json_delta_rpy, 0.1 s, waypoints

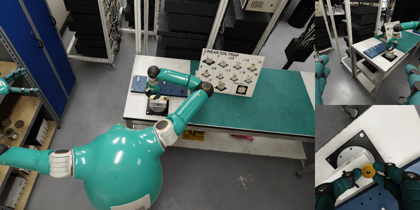R 392 -296 121, 1 0 -100, 83 56 0, 18, tips 0 -18 145, 12 17 146, -12 16 146. L 419 318 450, 35 -87 -34, -92 -38 2, 126, tips 0 75 145, 12 -74 147, -12 -74 147. Base. Camera -393 -2 1272, 51 -22 -83, -32 -95 5

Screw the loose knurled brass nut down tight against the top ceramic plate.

{"right": {"position": {"x": 0.0, "y": 1.4, "z": -0.2}, "rotation": {"roll": 0.2, "pitch": 0.0, "yaw": -48.7}, "grip": 0.01, "thumb": {"thumb_x": 0.0, "thumb_y": 8.3, "thumb_z": -2.6}, "index": {"index_x": 0.0, "index_y": -5.4, "index_z": -1.8}, "middle": {"middle_x": 0.0, "middle_y": -5.1, "middle_z": -1.4}}, "left": {"position": {"x": 0.0, "y": 0.1, "z": 0.1}, "rotation": {"roll": 0.1, "pitch": 0.0, "yaw": 0.3}}, "base": {"forward": 0.0, "left": -0.2, "turn_left": 0.0}}
